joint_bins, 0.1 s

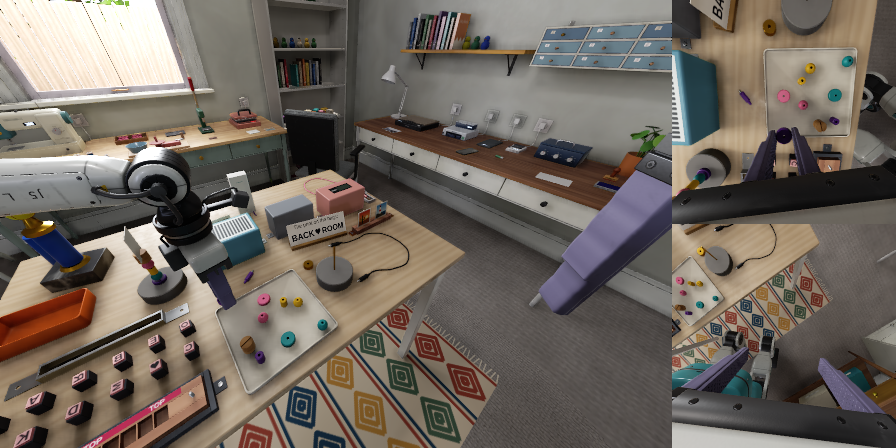R joints -8 132 47 119 -37 94 -128, 287 -237 310, 0 0 -100, 0 -100 0, 128. L joints 114 59 -113 119 -80 82 -161, 394 259 86, 0 0 -100, -61 -79 0, 28. Torso joints 211. Base. Head 6 38. Camera 156 9 474, 78 8 -62, 11 -99 0

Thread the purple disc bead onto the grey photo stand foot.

128 128 128 128 128 127 128 255 129 117 133 118 135 131 133 0 129 128 128 128 128 128
